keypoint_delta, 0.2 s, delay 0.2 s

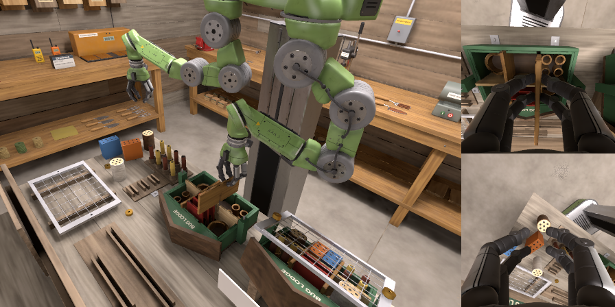R -387 518 1154, 0 100 0, 99 0 -13, 25, tips 18 -21 146, 18 21 147, -18 21 147, -18 -20 147. L 40 599 693, -5 100 -5, 72 0 -69, 2, tips 19 9 146, 18 -9 147, -18 -10 146, -18 9 146. Base. Camera 1581, 4 57 82, 100 -7 0

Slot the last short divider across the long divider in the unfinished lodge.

R500500500495500501504500499t500500500i500500500m500500500r500500500 L501514498496501506502500500t500476486i500537475m500537475r500465476 B500500500
